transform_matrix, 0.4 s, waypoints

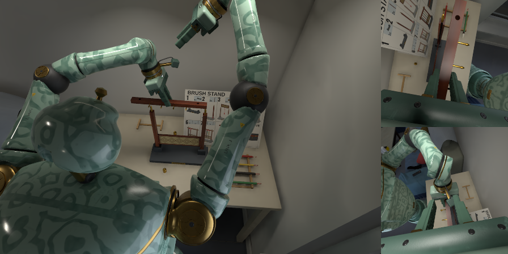R 519 -132 619, -6 68 -73, 100 10 1, 36. L 502 -80 382, -2 -36 -93, -100 -5 4, 21. Base. Camera -71 -253 893, 66 10 -74, 16 -99 2
right matrix: -0.079 0.995 -0.060 0.519 0.725 0.098 0.682 -0.132 0.684 0.011 -0.729 0.619; gripper: 0.036
left matrix: 0.065 -0.998 -0.021 0.502 -0.933 -0.053 -0.357 -0.080 0.355 0.043 -0.934 0.382; gripper: 0.021
base: 0.000 0.000 0.000

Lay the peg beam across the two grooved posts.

right matrix: -0.080 0.995 -0.060 0.519 0.726 0.100 0.681 -0.131 0.683 0.011 -0.730 0.619
left matrix: 0.094 -0.995 0.027 0.526 -0.938 -0.097 -0.333 -0.110 0.334 0.006 -0.943 0.365; gripper: 0.000
